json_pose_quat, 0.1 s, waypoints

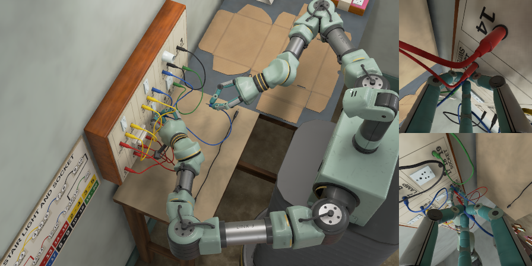R 485 -86 237, 70 57 -43, -71 55 -44, 7, tips 0 -12 147, 10 4 143, -10 4 144. L 635 10 205, 70 -59 -40, 71 58 39, 8, tips 0 14 147, 10 -4 144, -10 -4 144. Base. Camera 155 766 1660, 20 -45 -87, -91 -41 0
{"right": {"position": [0.485, -0.086, 0.237], "rotation": [0.531, -0.473, 0.701, 0.045], "gripper": 0.007, "thumb": [0.000, -0.012, 0.147], "index": [0.010, 0.004, 0.143], "middle": [-0.010, 0.004, 0.144]}, "left": {"position": [0.635, 0.010, 0.205], "rotation": [0.543, 0.450, 0.705, -0.072], "gripper": 0.008, "thumb": [0.000, 0.014, 0.147], "index": [0.010, -0.004, 0.144], "middle": [-0.010, -0.004, 0.144]}, "base": [0.000, 0.000, 0.000]}

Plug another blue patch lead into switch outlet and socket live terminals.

{"right": {"position": [0.486, -0.085, 0.236], "rotation": [0.530, -0.472, 0.703, 0.047], "gripper": 0.001, "thumb": [0.000, -0.013, 0.147], "index": [0.000, 0.002, 0.139], "middle": [-0.001, 0.003, 0.140]}, "left": {"position": [0.636, 0.009, 0.205], "rotation": [0.543, 0.450, 0.705, -0.071], "gripper": 0.030, "thumb": [0.000, 0.021, 0.147], "index": [0.021, -0.013, 0.147], "middle": [-0.020, -0.013, 0.148]}}
